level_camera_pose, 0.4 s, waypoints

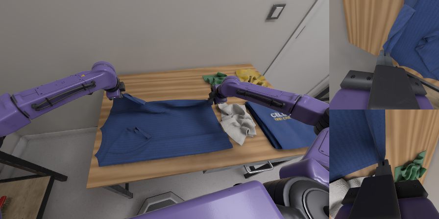R 277 590 536, -8 90 43, -15 -44 88, 4. L -226 477 464, -8 90 43, 16 43 -89, 3. Base. Head -14 52. Camera 1486, 0 79 62, 100 0 0
R569648384492590543485456588004 L444619366492590543516543411003 B500500500 E500500

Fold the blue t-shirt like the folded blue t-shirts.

R572647383493590544486456589001 L446619367493590544515544412000 B500500501
